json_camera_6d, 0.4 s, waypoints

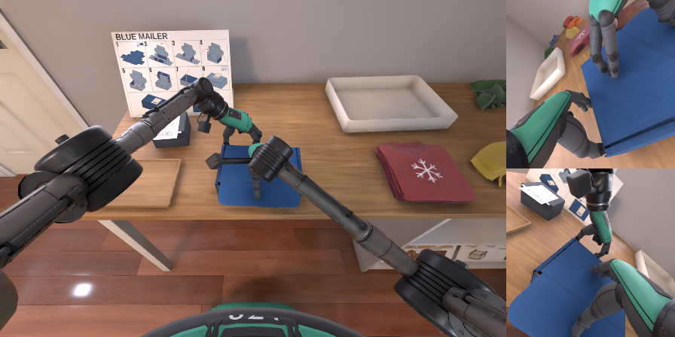R 8 17 597, -2 60 80, -4 -80 60, 96, tips 15 -17 120, 22 104 125, 4 106 125, -12 107 121, -28 105 102. L -39 -79 720, -1 56 83, -100 4 -4, 73, tips 15 -3 124, 23 -91 125, 6 -91 125, -10 -41 66, -21 -39 60. Base. Head 0 49. Camera 585, 0 -61 -79
{"right": {"position": [0.008, 0.017, 0.597], "rotation": [-0.999, 0.021, -0.037, -0.039, -0.801, 0.598], "gripper": 0.096, "thumb": [0.015, -0.017, 0.120], "index": [0.022, 0.104, 0.125], "middle": [0.004, 0.106, 0.125], "ring": [-0.012, 0.107, 0.121], "little": [-0.028, 0.105, 0.102]}, "left": {"position": [-0.039, -0.079, 0.720], "rotation": [0.052, 0.828, -0.558, -0.999, 0.035, -0.041], "gripper": 0.073, "thumb": [0.015, -0.003, 0.124], "index": [0.023, -0.091, 0.125], "middle": [0.006, -0.091, 0.125], "ring": [-0.010, -0.041, 0.066], "little": [-0.021, -0.039, 0.060]}, "base": [0.000, 0.000, 0.000], "head": [0.000, 0.852]}

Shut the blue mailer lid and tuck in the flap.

{"right": {"position": [0.010, 0.028, 0.603], "rotation": [-1.000, -0.016, -0.014, 0.008, -0.902, 0.432], "gripper": 0.096, "thumb": [0.016, -0.016, 0.120], "index": [0.022, 0.105, 0.125], "middle": [0.004, 0.106, 0.125], "ring": [-0.012, 0.107, 0.121], "little": [-0.028, 0.105, 0.102]}, "left": {"position": [-0.039, -0.080, 0.720], "rotation": [0.053, 0.828, -0.558, -0.999, 0.036, -0.041], "gripper": 0.073, "thumb": [0.015, -0.003, 0.124], "index": [0.023, -0.090, 0.125], "middle": [0.006, -0.090, 0.125], "ring": [-0.010, -0.041, 0.066], "little": [-0.021, -0.039, 0.060]}, "base": [0.000, 0.000, 0.000], "head": [-0.001, 0.849]}
